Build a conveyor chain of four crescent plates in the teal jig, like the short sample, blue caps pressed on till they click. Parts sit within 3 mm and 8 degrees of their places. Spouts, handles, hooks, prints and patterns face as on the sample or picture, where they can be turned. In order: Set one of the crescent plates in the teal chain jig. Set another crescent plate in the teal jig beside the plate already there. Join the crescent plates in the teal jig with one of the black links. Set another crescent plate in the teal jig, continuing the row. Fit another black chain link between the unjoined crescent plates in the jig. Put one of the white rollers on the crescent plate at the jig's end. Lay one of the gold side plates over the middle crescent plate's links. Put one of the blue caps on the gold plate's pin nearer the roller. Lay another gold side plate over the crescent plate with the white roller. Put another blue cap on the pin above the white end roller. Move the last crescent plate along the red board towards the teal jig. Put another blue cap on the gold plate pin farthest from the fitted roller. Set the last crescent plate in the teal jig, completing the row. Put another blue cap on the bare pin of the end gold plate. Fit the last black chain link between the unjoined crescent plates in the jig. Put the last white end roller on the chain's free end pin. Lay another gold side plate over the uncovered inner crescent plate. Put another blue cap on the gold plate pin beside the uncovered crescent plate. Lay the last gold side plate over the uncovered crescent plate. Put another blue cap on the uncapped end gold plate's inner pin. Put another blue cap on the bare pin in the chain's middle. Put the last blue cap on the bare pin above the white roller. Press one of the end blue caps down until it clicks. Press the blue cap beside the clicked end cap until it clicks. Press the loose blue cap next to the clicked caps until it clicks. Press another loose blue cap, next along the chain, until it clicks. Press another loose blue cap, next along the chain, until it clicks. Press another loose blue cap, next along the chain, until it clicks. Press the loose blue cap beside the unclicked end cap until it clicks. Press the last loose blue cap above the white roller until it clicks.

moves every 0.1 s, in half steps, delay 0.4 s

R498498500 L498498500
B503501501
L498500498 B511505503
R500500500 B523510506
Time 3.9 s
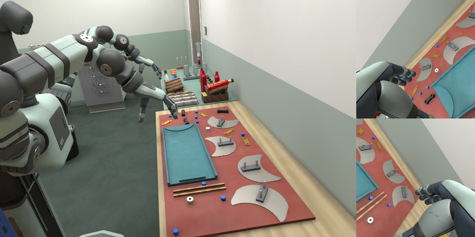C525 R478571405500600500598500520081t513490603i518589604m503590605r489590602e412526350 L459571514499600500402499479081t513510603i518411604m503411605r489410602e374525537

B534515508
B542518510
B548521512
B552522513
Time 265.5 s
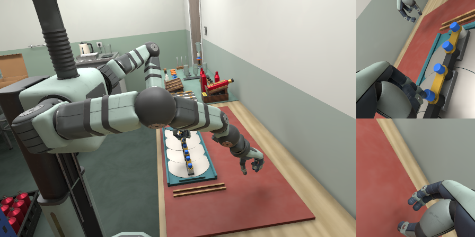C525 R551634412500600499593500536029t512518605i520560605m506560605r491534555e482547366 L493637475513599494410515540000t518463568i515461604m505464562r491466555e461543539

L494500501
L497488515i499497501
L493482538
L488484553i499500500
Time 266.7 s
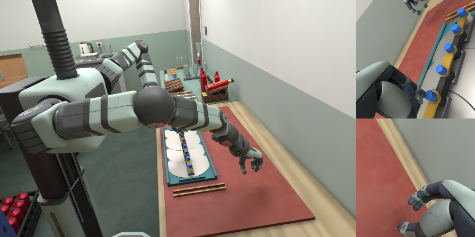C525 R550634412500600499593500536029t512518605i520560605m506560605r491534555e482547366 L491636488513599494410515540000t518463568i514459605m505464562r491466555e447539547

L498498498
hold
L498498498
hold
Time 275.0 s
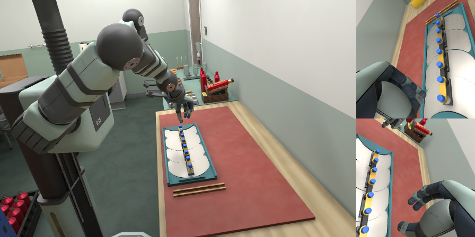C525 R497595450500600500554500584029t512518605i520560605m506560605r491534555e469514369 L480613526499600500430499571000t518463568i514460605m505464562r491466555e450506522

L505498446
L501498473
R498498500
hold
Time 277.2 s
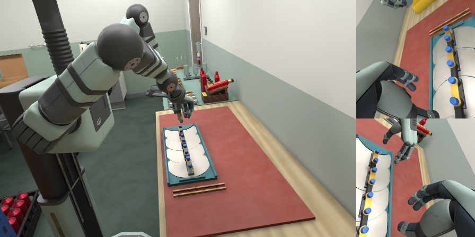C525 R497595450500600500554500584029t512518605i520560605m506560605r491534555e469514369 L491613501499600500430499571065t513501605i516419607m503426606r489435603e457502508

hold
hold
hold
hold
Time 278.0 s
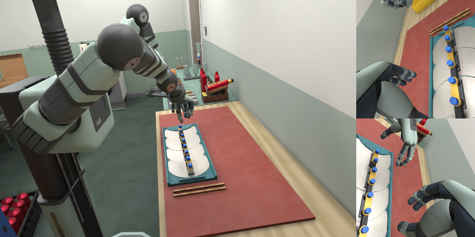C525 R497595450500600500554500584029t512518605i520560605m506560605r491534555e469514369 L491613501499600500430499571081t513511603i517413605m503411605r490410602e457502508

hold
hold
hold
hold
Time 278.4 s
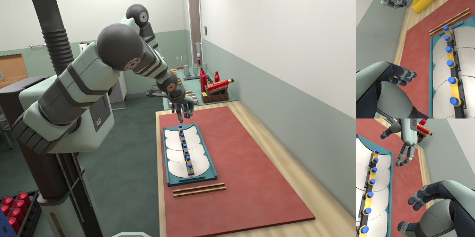C525 R497595450500600500554500584029t512518605i520560605m506560605r491534555e469514369 L491613501499600500430499571081t513511603i517413605m503411605r490410602e457502508

done
